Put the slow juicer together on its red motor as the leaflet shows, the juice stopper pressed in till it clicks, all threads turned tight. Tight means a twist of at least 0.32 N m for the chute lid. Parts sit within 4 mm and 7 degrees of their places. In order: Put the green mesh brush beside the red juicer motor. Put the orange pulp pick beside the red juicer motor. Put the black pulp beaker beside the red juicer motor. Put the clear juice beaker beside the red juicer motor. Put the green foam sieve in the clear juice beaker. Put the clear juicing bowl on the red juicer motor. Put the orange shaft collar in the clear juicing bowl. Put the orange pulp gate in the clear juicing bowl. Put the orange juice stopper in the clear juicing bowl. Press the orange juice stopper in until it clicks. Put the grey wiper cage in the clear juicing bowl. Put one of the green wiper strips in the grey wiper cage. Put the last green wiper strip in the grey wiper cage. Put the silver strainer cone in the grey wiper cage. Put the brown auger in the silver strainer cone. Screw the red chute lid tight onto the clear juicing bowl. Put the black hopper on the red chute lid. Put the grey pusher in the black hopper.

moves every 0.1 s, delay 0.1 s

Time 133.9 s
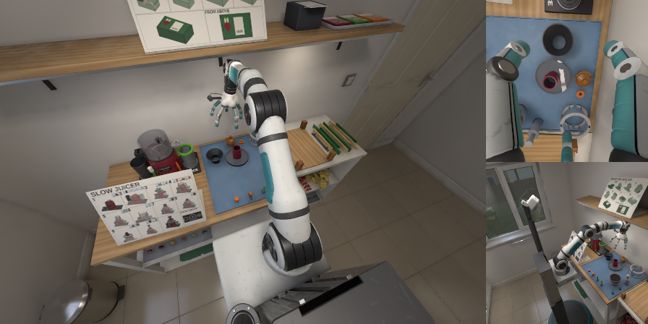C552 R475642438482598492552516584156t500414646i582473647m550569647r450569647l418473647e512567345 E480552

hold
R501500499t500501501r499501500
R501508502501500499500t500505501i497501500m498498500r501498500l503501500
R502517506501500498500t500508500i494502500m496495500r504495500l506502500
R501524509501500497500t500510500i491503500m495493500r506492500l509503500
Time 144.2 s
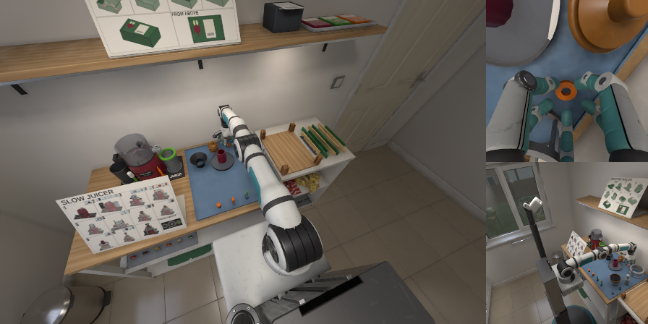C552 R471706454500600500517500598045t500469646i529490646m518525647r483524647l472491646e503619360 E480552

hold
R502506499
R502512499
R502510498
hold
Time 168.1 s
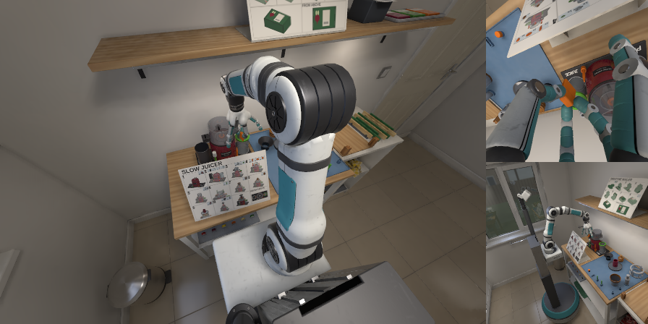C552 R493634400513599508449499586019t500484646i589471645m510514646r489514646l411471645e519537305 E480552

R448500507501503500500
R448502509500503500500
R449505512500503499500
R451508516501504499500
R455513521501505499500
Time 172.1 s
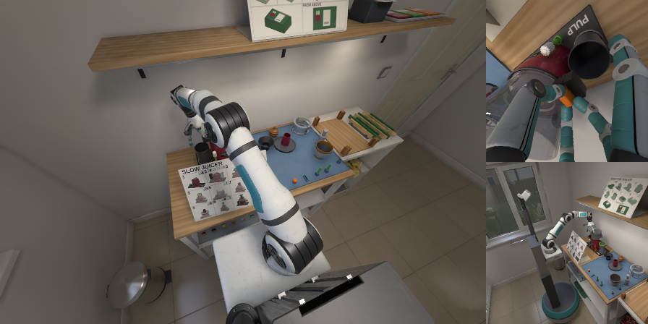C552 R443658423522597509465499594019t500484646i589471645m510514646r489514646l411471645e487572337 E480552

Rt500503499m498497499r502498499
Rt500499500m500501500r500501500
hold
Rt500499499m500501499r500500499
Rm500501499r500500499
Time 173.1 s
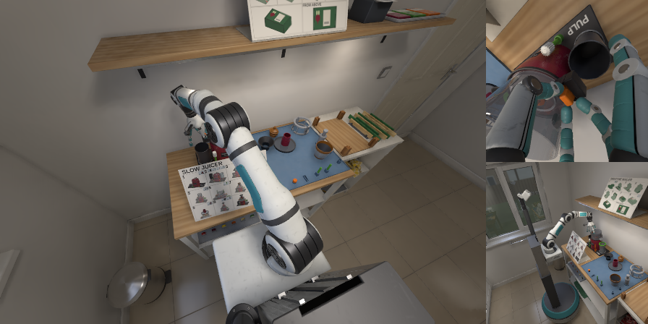C552 R443658423522597509465499594028t500478646i590471645m513518646r487518646l411471645e487572337 E480552

R501488499t500498501i515495490
R501478499i512496491m501501501l488496491
R502474496500499501500i510497492l490497492
R503476491499498501500i507498494r500501500
R506478486498497501500l496499496
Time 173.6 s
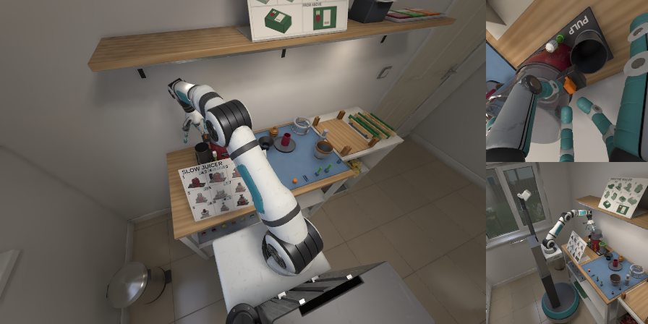C552 R443650422521597509464499593031t500476647i609464632m514519647r486519646l390464632e489570335 E480552

R507480485498496502500i502499498
R506487490l499500499
Rl496499496
R502499500l496499496
hold
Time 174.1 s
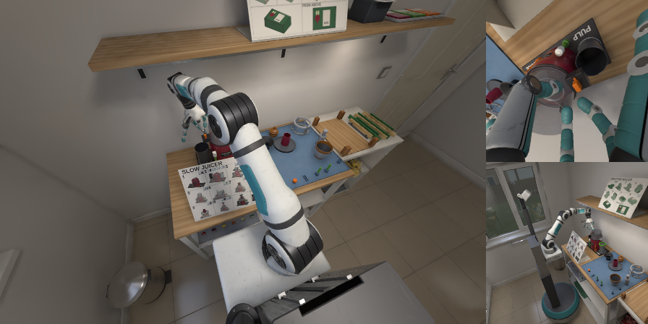C552 R445644418519598508460500592032t500476647i612463629m514520647r486519646l390465632e492563331 E480552

Rl496498496
Rl496498496
hold
R502498499l499500499
hold
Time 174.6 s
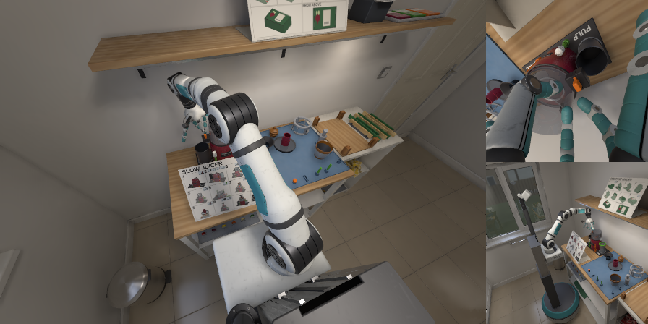C552 R445643418519598508460500592032t500476647i612463629m514520647r486519646l387463629e492563331 E480552

hold
hold
R514493492499499501500t500497500m502502500r498503501l498499498
R528486486498497502500
R543484483498497503500r498502500
R551488484497498503500r499501500l500500499
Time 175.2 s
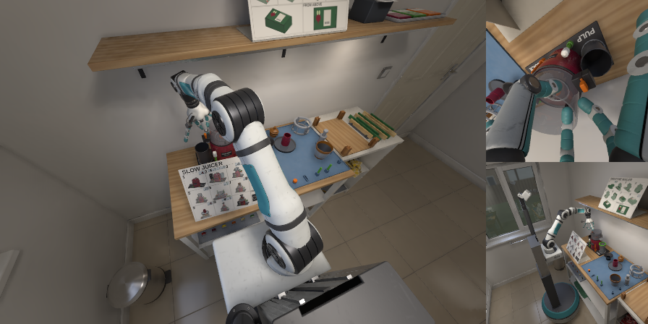C552 R451641415517598507459501591036t500474647i612463629m515521647r485521647l388463630e496557327 E480552

R555492487497498503500
R556495488497498503500
R556498488498499502500
R556499489498500502500l500500501
R556501489498500502500
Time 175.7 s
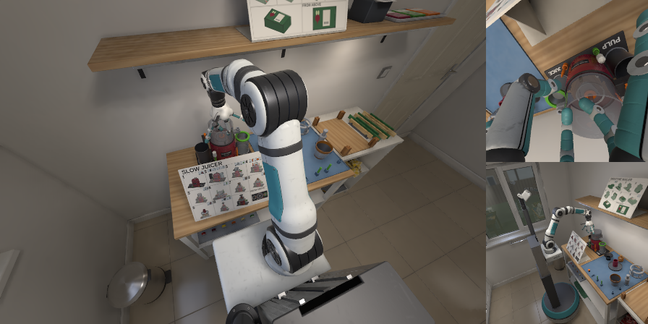C552 R479637408511599504455502589038t500473647i612463629m516521647r484522647l388464629e512544317 E480552

R556503489498499502500l500500501
R556505488498500502500
R555508488498501502500
R554512487498501502500l499500499
R552516486498501502500
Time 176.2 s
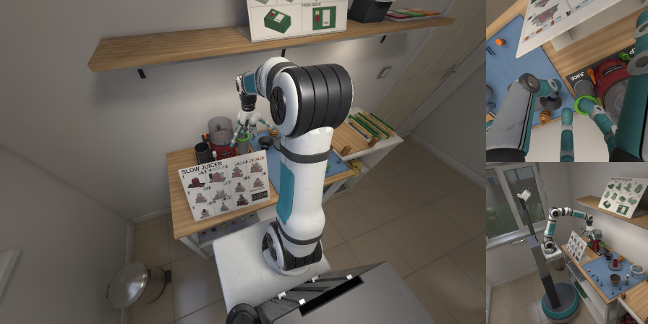C552 R508640402507600500455503589038t500473647i612463629m516521647r484522647l388464630e523538310 E480552

R550520486499502501500
R549523486500502501500
R546527485500503501500l498499498
R544531484500504501500
R541535484500504501500
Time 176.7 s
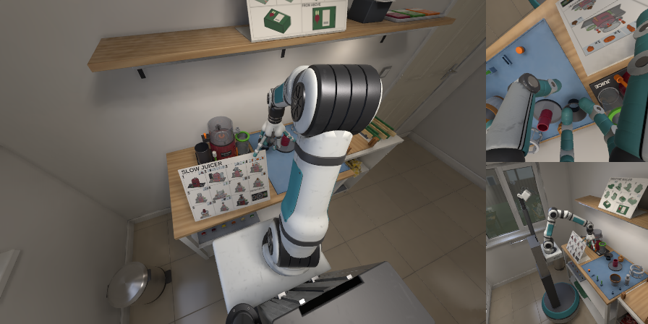C552 R535652394503600498458503591038t500473647i612463629m516521647r484522647l389464631e531537308 E480552

R539537484500504500500
R537538484500505500500
R535539484501505500500
R534541485501505500500
R533542485501505500500
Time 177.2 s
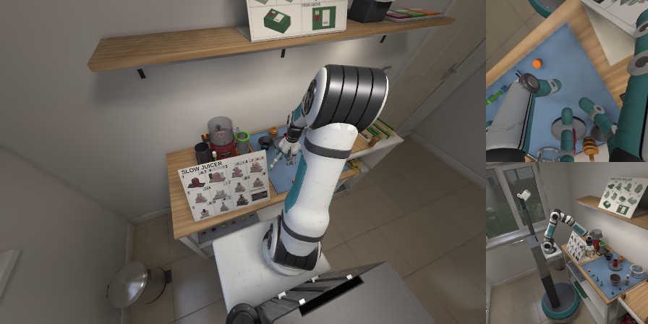C552 R555673386501600498466502594038t500473647i612463629m516521647r484522647l387463629e539541314 E480552

R532543485501505500500
R530542485501505500500
R525538488501504500500
R518531491501503500500
R509517494
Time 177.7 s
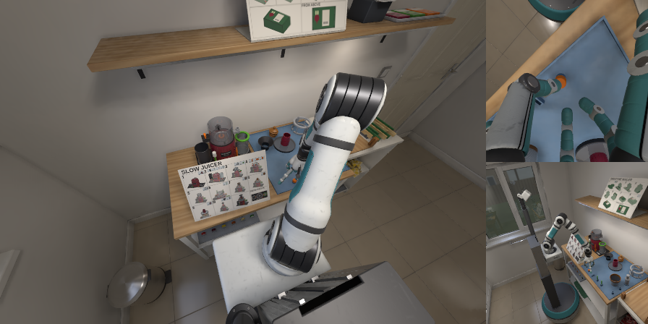C552 R572696379500600499474501597038t500473647i612463629m516521647r484522647l387463629e550549326 E480552

hold
R500499499
hold
R500500499
R499506499
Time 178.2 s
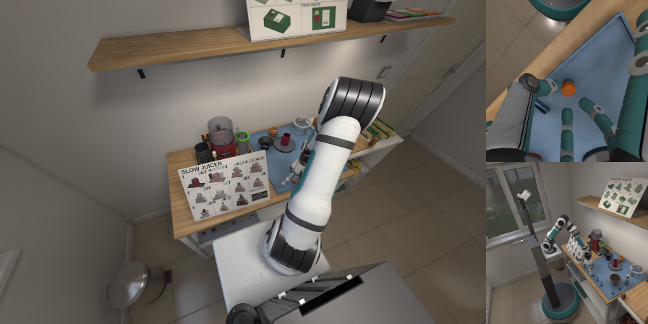C552 R574701378500600500476500597038t500473647i612463629m516521647r484522647l387463629e553552328 E480552

R498513500
R498515500
R499512500
R500506499
hold
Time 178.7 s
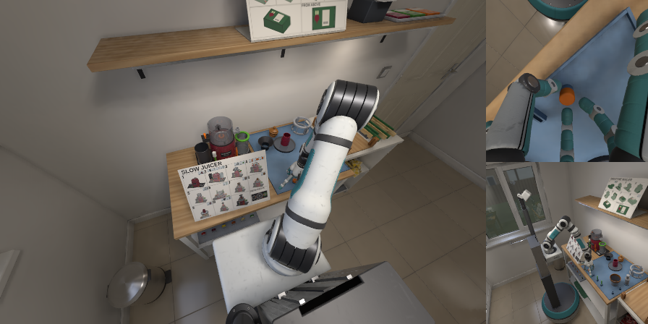C552 R574707378500600500476500597038t500473647i612463629m516521647r484522647l387463629e554555332 E480552

hold
hold
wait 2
R498500499
hold
R499500499
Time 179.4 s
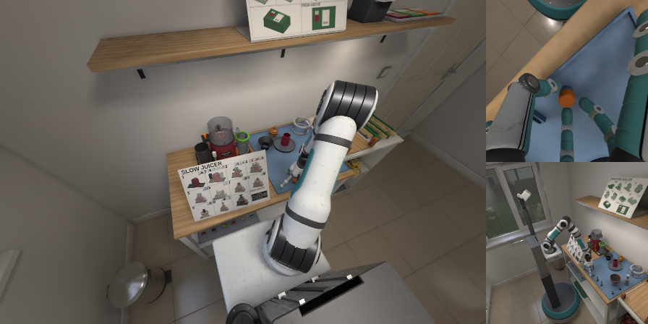C552 R573707378500600500476500597038t500473647i612463629m516521647r484522647l387463629e554556332 E480552

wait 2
Rt500502500m498498500r501499500
Rt500505500m496496500r503496500
Rt500505500m496496500
Rt500505500m496495500r503496500
Rt500505500m497495500r503496500
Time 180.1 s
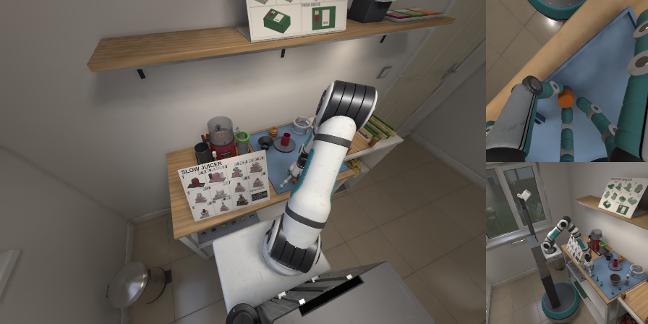C552 R573707378500600500476500597029t500478647i612463629m513518647r487519647l387463629e554556332 E480552

Rt500505500r503496500
Rt500508496i499501502m495493496r505493497l501501501
Rt500517490i496502504m490487491r509487491l505502504
R500498499t500515491i494502505m491488492r508489492l507502506
R500490499t500513493i494502505m493490493r507490493l506502505
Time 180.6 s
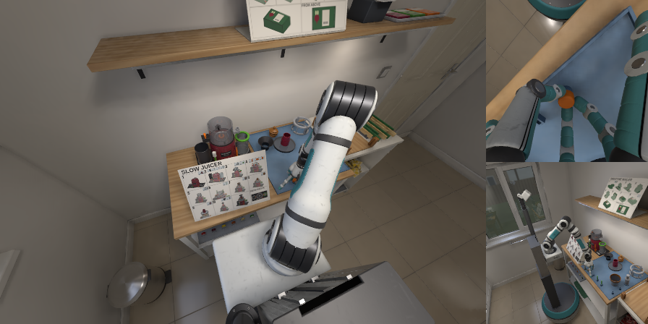C552 R573707378500600500476500597018t500483646i610464631m510513646r490515646l390464632e554556332 E480552

R499480500t500515492i494502505m492488493r508488493l506502505
R496470504500500501500t500516491i494502505m491488492r509488492l506502505
R493463508499500503500i494502504l506502504
R490458513498500504500t500515491i494502504l506502504
R487455516497500505500t500514492i494502504r508488493l506502504
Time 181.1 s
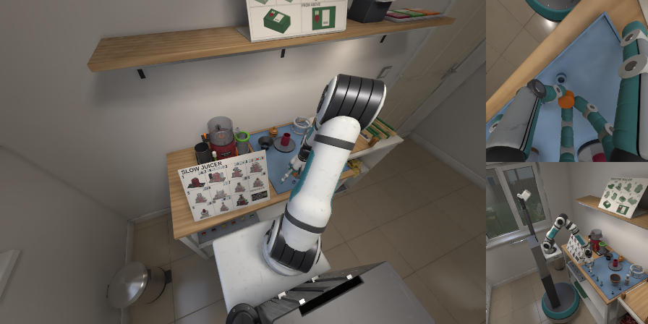C552 R571693381497600499476500597018t500484646i601467639m510513646r490515646l399467639e550550326 E480552

R484454518497500506500i493502504m492489493r508489493l507502504
R483454518497500506500t500513492i493502504r507489493
R483455519498500505500m492490493
R481456520498501505500t500513493i495502502r507490494l504501502
R478459521498501505500l504501502
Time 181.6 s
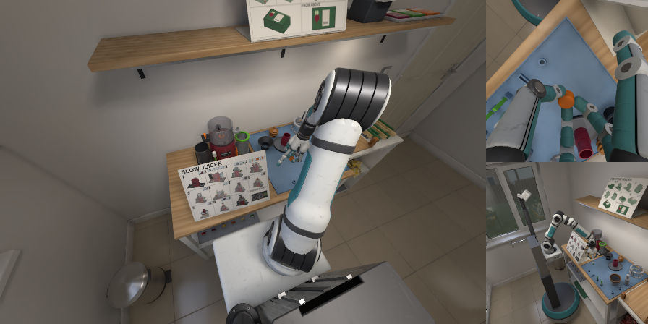C552 R562669391488599494476503597018t500484646i593470644m510513646r489515646l407470643e545544319 E480552

R475461522498501504500t500514492i497501501m492489493r508489493
R471464523498502503500
R468468524499503502500
R464474525499504501500t500513493m493490494l501501500
R462478525499505500500
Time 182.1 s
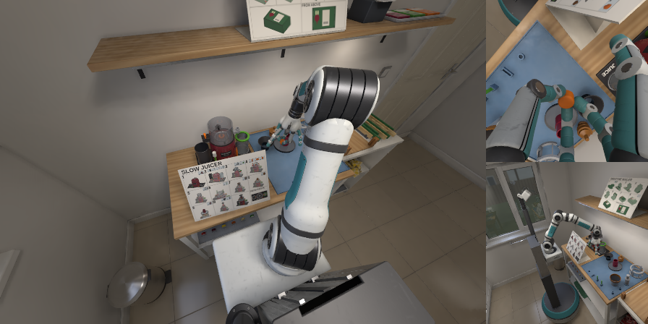C552 R546649404483598492480505598018t500483646i589471645m510513646r489515646l410470645e539543319 E480552

R460482526500505500500
R458485526500505499500r507490494
R457488525500506498500t500512493m493491494
R457491525501506498500
R457494526501506498500r507491494
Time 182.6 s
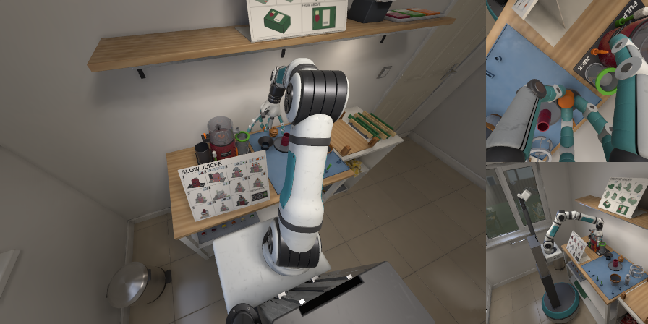C552 R524641419485599492490506599018t500483646i589471645m510513646r490515646l411471645e532547326 E480552

R456498526501506497500
R456503526502506496500
R457508525502506495500
R459515524502505494500
R463521523503504493500
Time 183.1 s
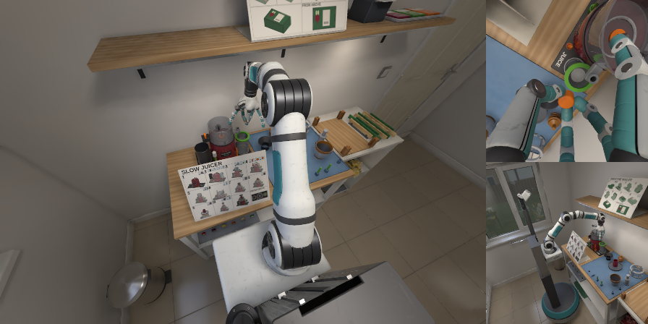C552 R500643433492600495502505600018t500483646i589471645m510513646r490515646l411471645e522556337 E480552

R471523518503504494500
R480522512503503496500
R491513505
R499503501
hold
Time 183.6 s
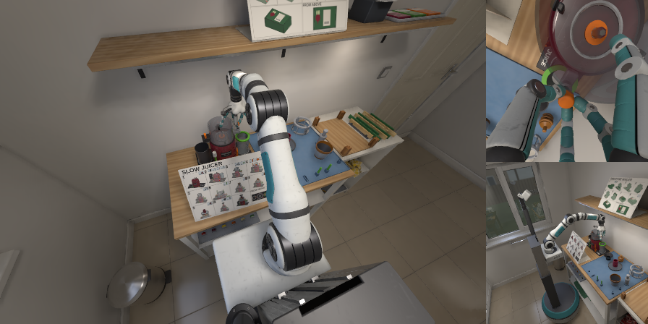C552 R489653441500600499507501600018t500483646i589471645m510513646r490515646l411471645e513567345 E480552

hold
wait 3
R502499499
hold
hold
hold
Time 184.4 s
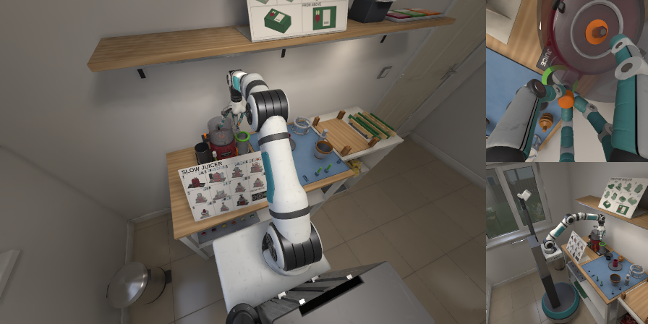C552 R489653441500600499507501600018t500483646i589471645m510513646r490515646l411471645e513567345 E480552

R501500499498500500500r507490494
R502501498497500501500
R502504499498500501500
R502505499
R501507499
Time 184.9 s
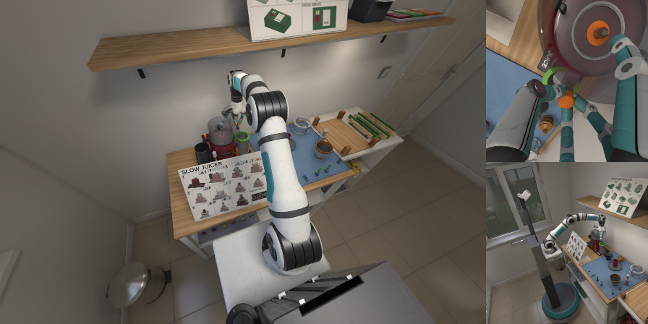C552 R489654441499600496507504600018t500483646i589471645m510513646r490515646l411471645e513568346 E480552

R501507499
R501504499
hold
R501499499
hold
hold
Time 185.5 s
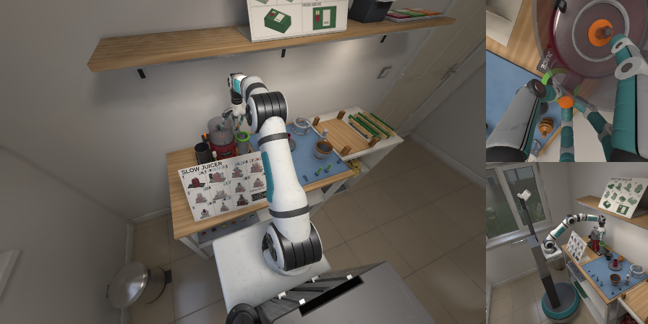C552 R489657441499600497507504600018t500483646i589471645m510513646r490515646l411471645e513569346 E480552

R501501499
R501503499
hold
hold
hold
Rt500506497m496495497r503495497
